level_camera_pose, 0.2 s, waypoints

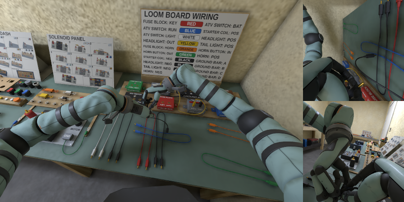R -16 406 329, -33 78 -54, -94 -23 24, 2, tips 13 29 105, 13 50 106, 5 36 62. L -17 429 319, 24 77 59, -93 0 37, 2, tips 15 -26 91, 16 -44 92, 5 -38 52. Base. Head -3 43. Camera 543, 0 75 67, 100 0 0
R496602332467578446406477524002t500500500i500500500m500500500 L496607330524577559407500537002t500500500i500500500m500500500 B500500500 E500500

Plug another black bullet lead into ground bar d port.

R496602332467578446406477524001t500508498i501491497m500500499 L496607330524577559407500538000t501480490i505519482
